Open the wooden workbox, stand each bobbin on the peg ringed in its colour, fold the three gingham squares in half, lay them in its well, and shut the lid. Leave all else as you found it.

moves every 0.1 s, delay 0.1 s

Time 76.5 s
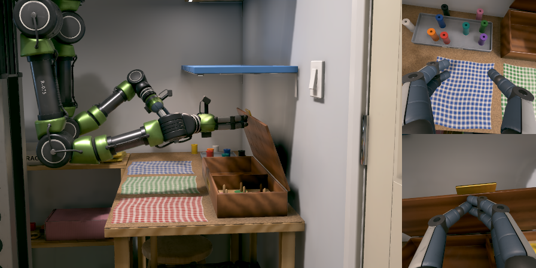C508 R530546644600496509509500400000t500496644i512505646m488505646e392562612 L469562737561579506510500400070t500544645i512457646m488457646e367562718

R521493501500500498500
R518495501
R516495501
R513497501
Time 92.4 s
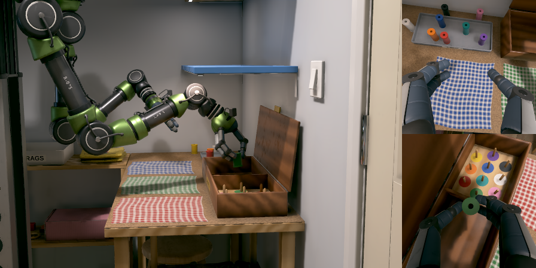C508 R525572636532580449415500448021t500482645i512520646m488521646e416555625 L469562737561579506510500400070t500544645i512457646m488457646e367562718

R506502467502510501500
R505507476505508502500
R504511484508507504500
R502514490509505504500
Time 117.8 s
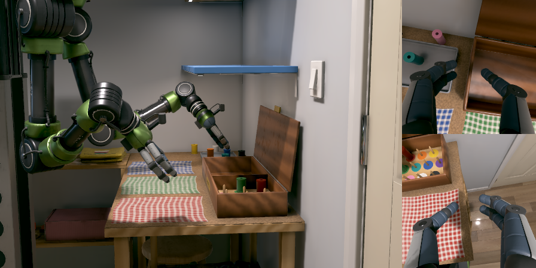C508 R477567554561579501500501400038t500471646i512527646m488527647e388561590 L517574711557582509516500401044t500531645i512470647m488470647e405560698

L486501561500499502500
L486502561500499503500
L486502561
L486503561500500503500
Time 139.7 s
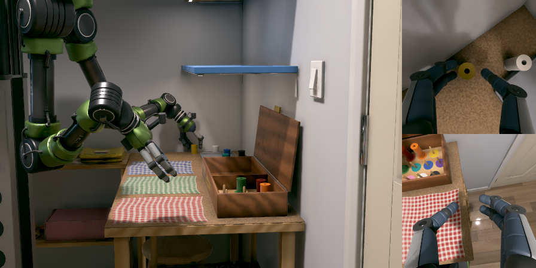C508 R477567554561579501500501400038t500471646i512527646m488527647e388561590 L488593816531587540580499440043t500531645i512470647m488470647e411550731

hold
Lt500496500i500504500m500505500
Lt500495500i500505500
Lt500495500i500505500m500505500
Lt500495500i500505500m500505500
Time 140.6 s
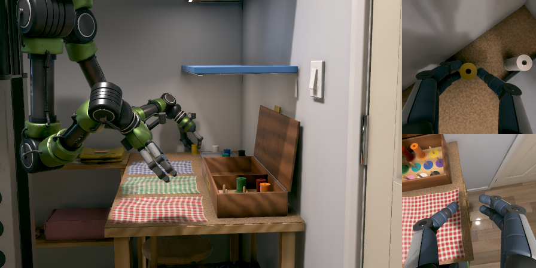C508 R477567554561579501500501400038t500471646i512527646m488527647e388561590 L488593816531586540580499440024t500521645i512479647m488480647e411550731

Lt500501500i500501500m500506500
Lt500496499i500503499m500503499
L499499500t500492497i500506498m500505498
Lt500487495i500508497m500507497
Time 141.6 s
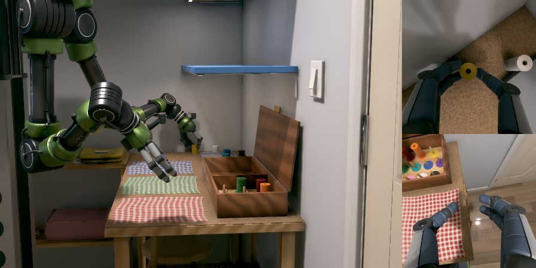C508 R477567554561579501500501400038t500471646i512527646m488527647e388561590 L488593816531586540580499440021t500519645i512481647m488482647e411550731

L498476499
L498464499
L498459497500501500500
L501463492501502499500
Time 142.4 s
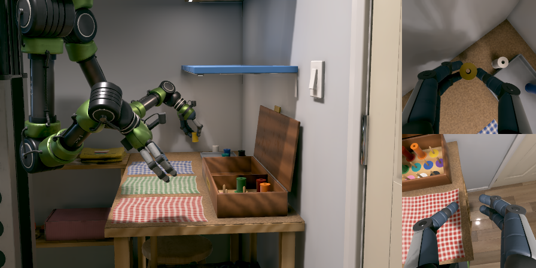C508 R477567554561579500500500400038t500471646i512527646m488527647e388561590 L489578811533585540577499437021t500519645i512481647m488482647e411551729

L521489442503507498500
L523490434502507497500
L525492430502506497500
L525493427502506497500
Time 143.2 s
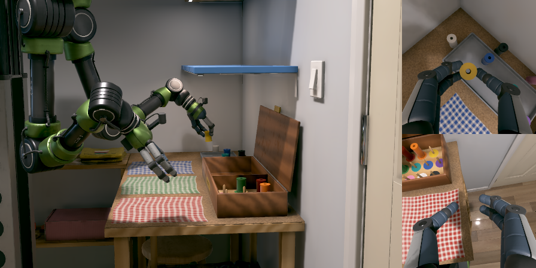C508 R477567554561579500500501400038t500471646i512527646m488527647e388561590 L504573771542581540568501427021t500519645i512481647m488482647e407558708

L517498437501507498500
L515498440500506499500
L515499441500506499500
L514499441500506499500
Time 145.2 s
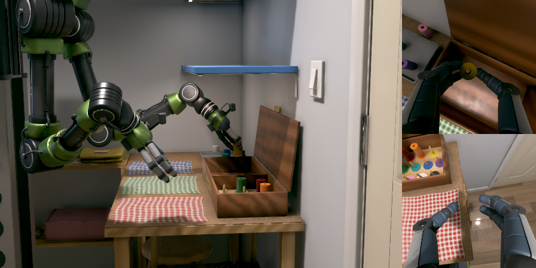C508 R477567554561579501500501400038t500471646i512527646m488527647e388561590 L527572681555579527544501410021t500519645i512481647m488482647e409559690

L510499440499506500500
L509500440500506500500
L509499440499505500500
L509500441500505500500
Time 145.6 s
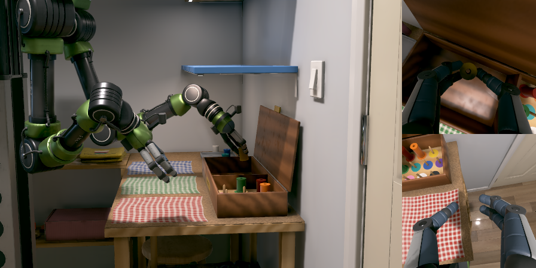C508 R477567554561579501500501400038t500471646i512527646m488527647e388561590 L531572660557579523538501407021t500519645i512481647m488482647e415557684

L509499441500505500500
L509499441
L508499440499504500500
L508499440499504500500
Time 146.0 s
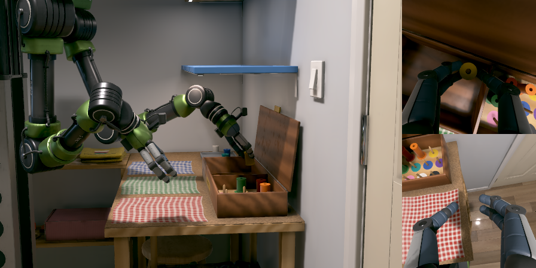C508 R477567554561579501500501400038t500471646i512527646m488527647e388561590 L535572642557579521533501406021t500519645i512481647m488482647e421554677

L508499440499504500500
L508500441499504500500
L508500441499504500500
L507500441500505500500
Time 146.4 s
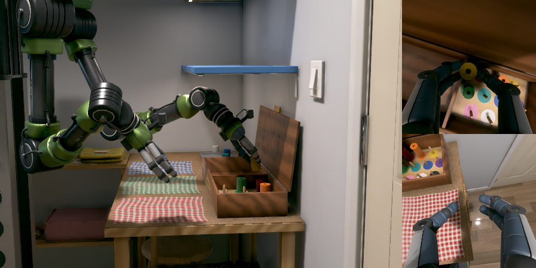C508 R477567554561579501500501400038t500471646i512527646m488527647e388561590 L537572625558579519530500405021t500519645i512481647m488482647e426551671

L507500440500505500500
L507500440500504500500
L507500442499504500500
L505499449
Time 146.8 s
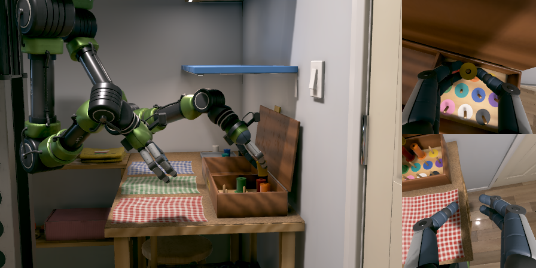C508 R477567554561579501500501400038t500471646i512527646m488527647e388561590 L540573604559579516525501403021t500519645i512481647m488482647e434543659

L504500460499503501500
L503504472499502504500
L503508481498501508500
L503510490497501510500
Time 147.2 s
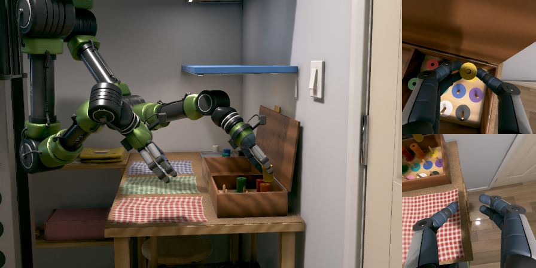C508 R477567554561579501500501400038t500471646i512527646m488527647e387561590 L542574592557581514523501403021t500519645i512481647m488482647e438536653

L502509495497500510500
hold
L499503500
hold
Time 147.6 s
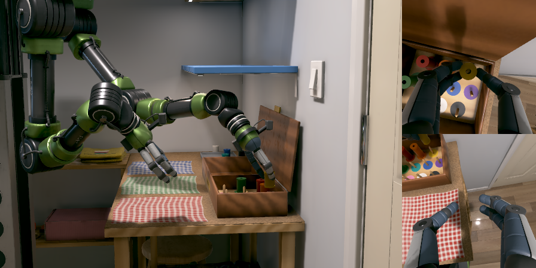C508 R477567554561579501500501400038t500471646i512527646m488527647e387561590 L543577589550586512523500403021t500519645i512481647m488482647e442533652

hold
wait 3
L499499502
hold
hold
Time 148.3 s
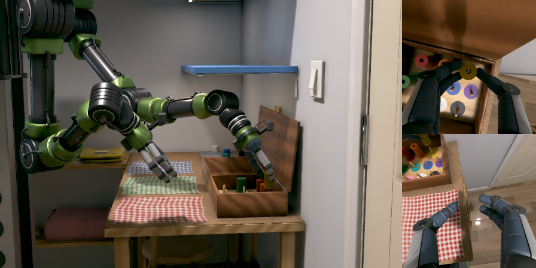C508 R477567554561579501500501400038t500471646i512527646m488527647e387561590 L543577589549587512523500403021t500519645i512481647m488482647e442533651

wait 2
L498501502
L498503502
L497505503
L498505502
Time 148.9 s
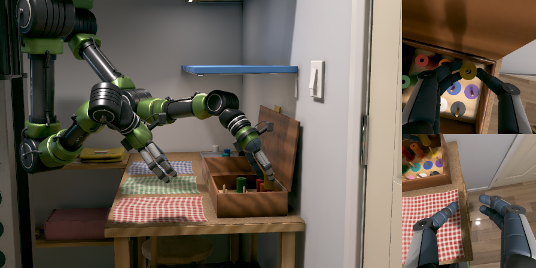C508 R477567554561579501500501400038t500471646i512527646m488527647e387561590 L543578590549587512523500403021t500519645i512481647m488482647e442533652

L498506502
L499506501
L499507501
L499507501t500491498i500510497
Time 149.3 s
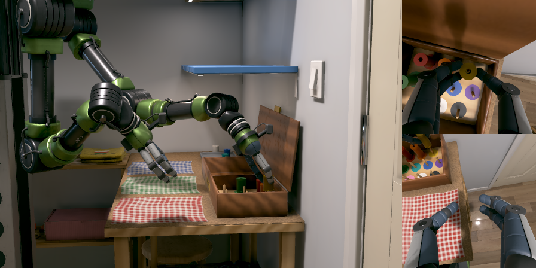C508 R477567554561579501500501400038t500471646i512527646m488527647e387561590 L542580590549587512523500403021t500519645i512481647m488482647e441534652

L499506501
L498507501
L499507501
L499507501
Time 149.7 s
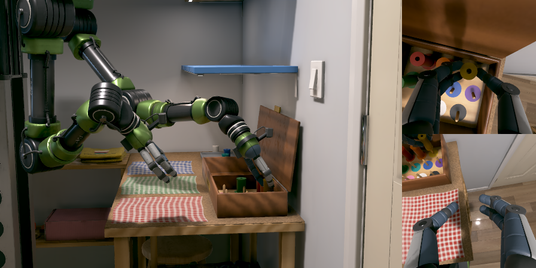C508 R477567554561579501500501400038t500471646i512527646m488527647e387561590 L542582590549587512523500403021t500520646i512481646m488482647e441534652

L499506501
L499506501
L499505501
hold
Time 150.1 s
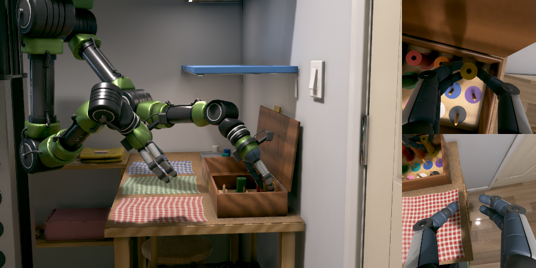C508 R477567554561579501500501400038t500471646i512527646m488527647e387561590 L542584590549587512523500403021t500520646i512481646m488482647e441534652

L499501501
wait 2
Lt500494498i500505498m500504498
Lt500499500i500501500m500501500
Lt500501500i500499500m500499500
Lt500503500i500497500m500497500
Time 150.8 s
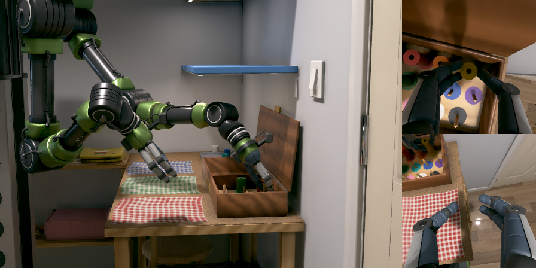C508 R477567554561579501500501400038t500471646i512527646m488527647e387561590 L542585590549587512523500403022t500521646i512481647m488482647e441534652

Lt500504500i500496500m500496500
Lt500505500i500495500m500494500
Lt500503500i500497500
Li500498500
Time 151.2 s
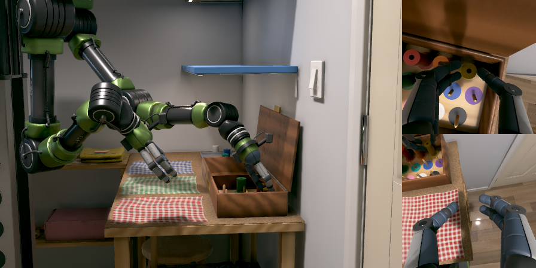C508 R477567554561579501500501400038t500471646i512527646m488527647e387561590 L542585590549587512523500403030t500525646i512477647m488478647e441534652

hold
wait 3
L497487500t500505500i500495500m500495500
L496476501
L493470506500502498500
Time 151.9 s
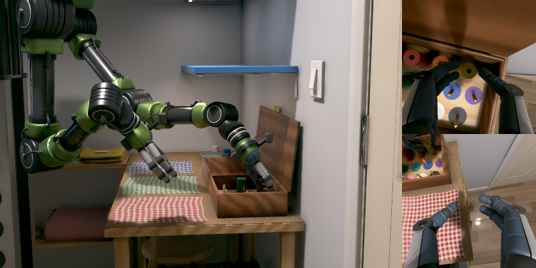C508 R477567554561579501500501400038t500471646i512527646m488527647e387561590 L542585590549587512523500403036t500527646i512474647m488474647e441534652

L490472516500503497500
L486479536501504495500
L485485555501505493500
L484491568501505493500
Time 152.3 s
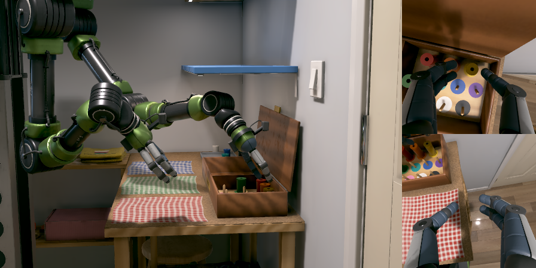C508 R477567554561579501500501400038t500471646i512527646m488527647e387561590 L540576596552585510520500402043t500531646i512470647m488470647e436541658

L484495572501505494500
L485497571501504496500
L486499568
L487499566501502499500
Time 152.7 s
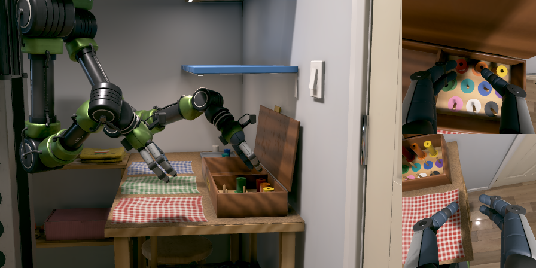C508 R477567554561579501500501400038t500471646i512527646m488527647e388561590 L536574614557582508515499401044t500531646i512470647m488470647e428550669

L488499566500502500500
L488499566500503500500
L488499566
L489499566500502500500
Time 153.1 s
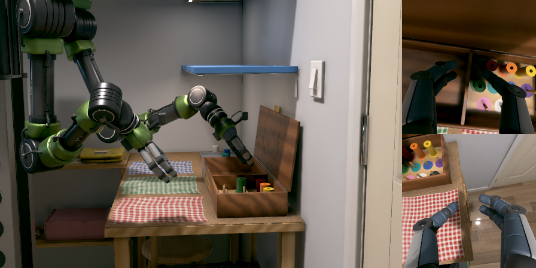C508 R477567554561579501500501400038t500471646i512527646m488527647e388561590 L531574637558581506512499401044t500531646i512470647m488470647e419556681

L489500566500502500500
L489500566501502500500
L488500566501503500500
L488499565
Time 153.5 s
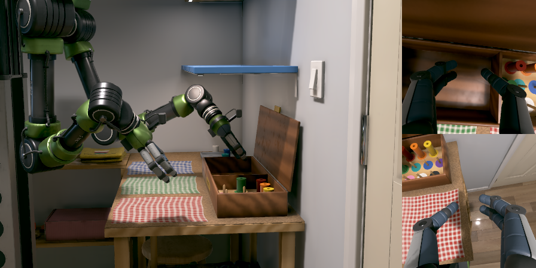C508 R477567554561579501500501400038t500471646i512527646m488527647e388561590 L529574655558581505509499400044t500531646i512470647m488470647e414558686

L488499565500503500500
L488499565
L487500565500502500500
L487500564500502500500
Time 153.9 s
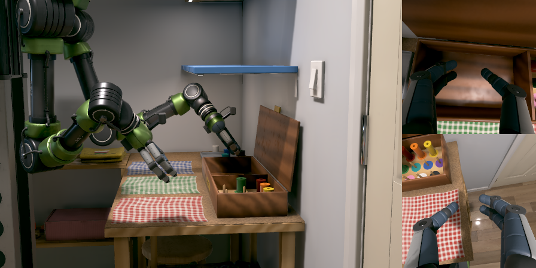C508 R477567554561579501500501400038t500471646i512527646m488527647e388561590 L525574675559581503506500400044t500531646i512470647m488470647e410559692

L486499563500503500500
L485499563500503501500
L484500562501503502500
L482503561501504503500
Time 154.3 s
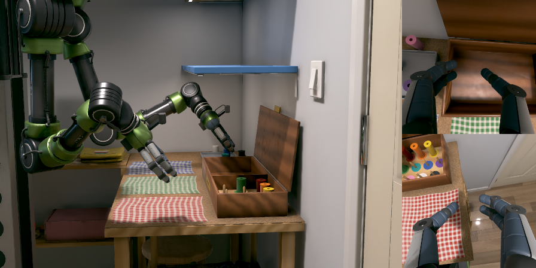C508 R477567554561579501500501400038t500471646i512527646m488527647e388561590 L520574697558581501503499400044t500531646i512470647m488470647e408559697

L479506560501504505500
L476509560500505506500
L474511558500505507500
L476512550500504506500
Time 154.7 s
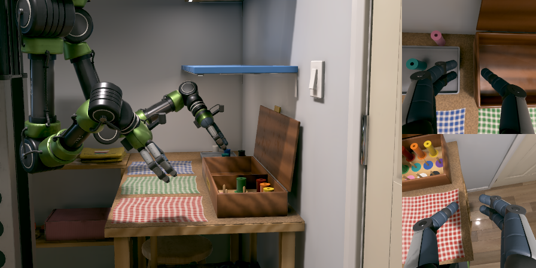C508 R477567554561579501500501400038t500471646i512527646m488527647e388561590 L514576716554584499498500400044t500531646i512470647m488470647e410559702

L480510540500503505500
L486506525
hold
L496501504501501501500
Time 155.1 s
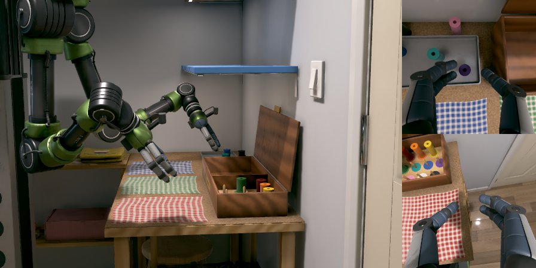C508 R477567554561579501500501400038t500471646i512527646m488527647e388561590 L509580727550586497495499400044t500531646i512470647m488470647e410558705

hold
hold
hold
hold
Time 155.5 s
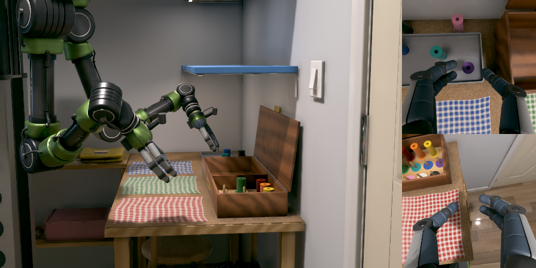C508 R477567554561579501500501400038t500471646i512527646m488527647e388561590 L508580728550587497494500400044t500531646i512470647m488470647e410558706

hold
hold
L499499499
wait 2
L500503499
L501508499
L502515499
L503520499
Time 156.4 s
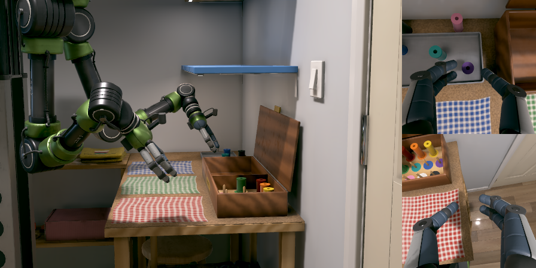C508 R477567554561579501500501400038t500471646i512527646m488527647e388561590 L508582728550587497494500400044t500531646i512470647m488470647e410558706

L503524499500499500500
L504525498
L503522498
L503517499
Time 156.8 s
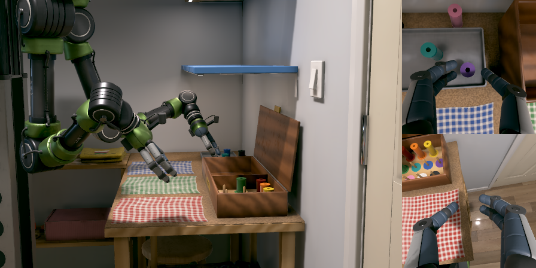C508 R477567554561579501500501400038t500471646i512527646m488527647e388561590 L510589727550587497495500400044t500531646i512470647m488470647e409558705

L501511499
L500505500
hold
hold
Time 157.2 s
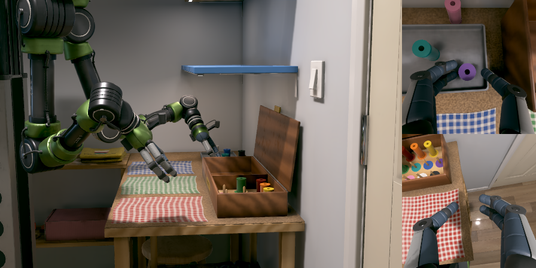C508 R477567554561579501500501400038t500471646i512527646m488527647e388561590 L510592727550587497495500400044t500531646i512470647m488470647e409559705

hold
Lt500494500i500506500m500505500
hold
Lt500494500m500505500
Lt500494500i500506500m500505500
Lt500494500i500506500m500505500
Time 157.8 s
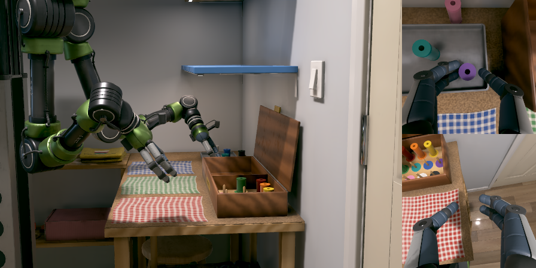C508 R477567554561579501500501400038t500471646i512527646m488527647e388561590 L510592727550587497495500400033t500526646i512475647m488474647e409559705

Lt500494500i500506500m500506500
Lt500494500i500506500m500506500
Lt500499500i500501500m500502500
Lt500494498i500504499m500503499
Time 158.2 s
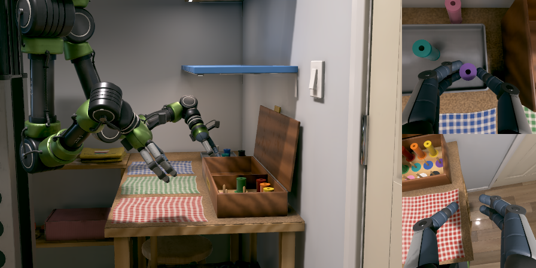C508 R477567554561579501500501400038t500471646i512527646m488527647e388561590 L510592727550587497495500400023t500520647i512480648m488480647e409559705

Lt500490496i500507497m500506498
Lt500487495i500510497m500509497
Li500510496
Lt500489496m500509497
